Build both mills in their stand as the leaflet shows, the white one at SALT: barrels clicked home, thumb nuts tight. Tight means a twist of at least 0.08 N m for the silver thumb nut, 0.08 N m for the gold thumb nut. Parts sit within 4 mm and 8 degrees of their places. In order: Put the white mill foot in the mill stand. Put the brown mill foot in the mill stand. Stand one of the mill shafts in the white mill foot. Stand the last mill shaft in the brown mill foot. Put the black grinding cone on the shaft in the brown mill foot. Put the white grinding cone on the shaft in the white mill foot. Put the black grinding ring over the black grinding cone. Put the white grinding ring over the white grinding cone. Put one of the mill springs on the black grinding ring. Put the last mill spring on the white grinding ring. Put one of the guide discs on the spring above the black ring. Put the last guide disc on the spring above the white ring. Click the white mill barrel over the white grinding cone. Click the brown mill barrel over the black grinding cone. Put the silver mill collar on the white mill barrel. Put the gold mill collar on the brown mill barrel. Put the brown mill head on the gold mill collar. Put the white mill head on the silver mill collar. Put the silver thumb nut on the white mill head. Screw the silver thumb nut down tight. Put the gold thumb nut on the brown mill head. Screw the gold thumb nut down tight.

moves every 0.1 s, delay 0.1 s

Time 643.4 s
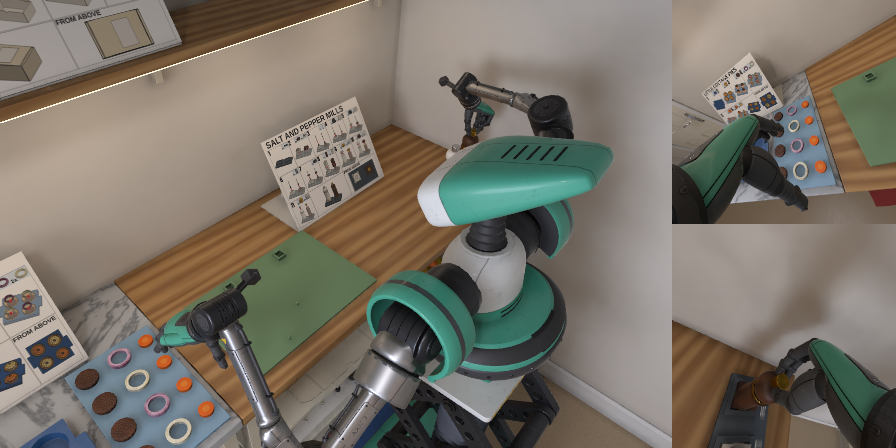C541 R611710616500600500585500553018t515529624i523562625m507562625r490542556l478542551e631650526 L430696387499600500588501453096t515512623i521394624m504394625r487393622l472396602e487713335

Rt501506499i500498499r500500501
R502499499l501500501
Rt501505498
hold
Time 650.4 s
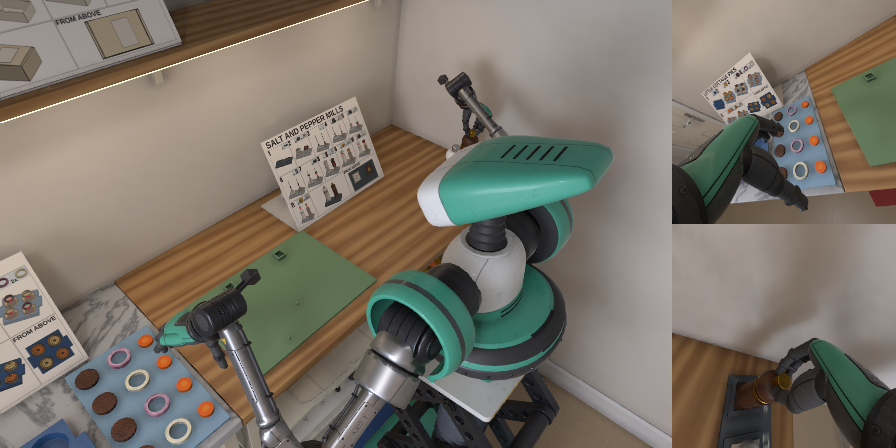C541 R611710617500600500589500545017t515531624i523562625m506563626r490542556l478542551e623689532 L430696387499600500588501453096t515512623i521394624m504394625r487393622l472396602e487713335

R500499499i500499499m500496498
Rt500507498i500499500
Rt501508498i500498500m500495498
R501499500t501510497i500496499m500494497
Rt500505499i500498499m500497499
Rt499500500i500501500m499500500
Rt500499500m500501500
Rt500498500i500502500m500502500
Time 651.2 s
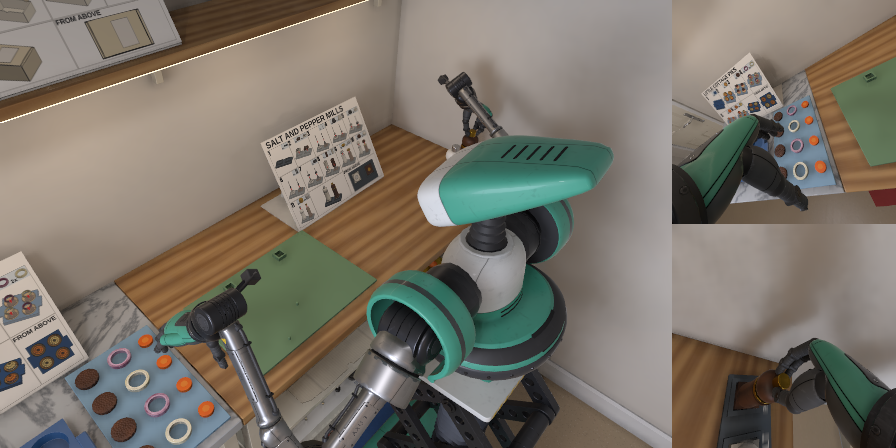C541 R611710616500600500589500545018t515530624i524563625m506564625r490542556l478542551e624689532 L430696387499600500588501453096t515512623i521394624m504394625r487393622l472396602e487713335

Rt500498500i500503500m500503500
Rt500498500i500504500m500503500
Rt500494500i500506501m500505500r500500503l500499503
Rr500499504
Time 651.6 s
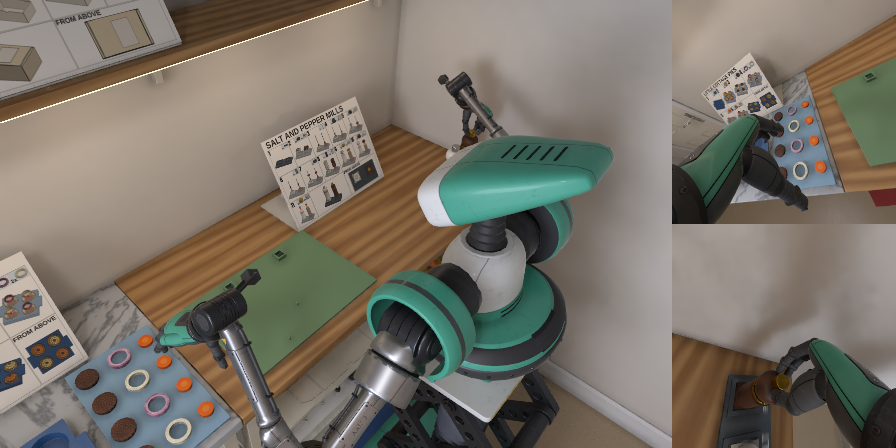C541 R611710616500600500589500545025t514526624i524567625m506567625r490542556l478542551e624689532 L430696387499600500588501453096t515512623i521394624m504394625r487393622l472396602e487713335

Ri500503500r501497504l501498506
Rt501499500r500499505
Ri500501500r500499505l500500503
Rr500500504l500500502
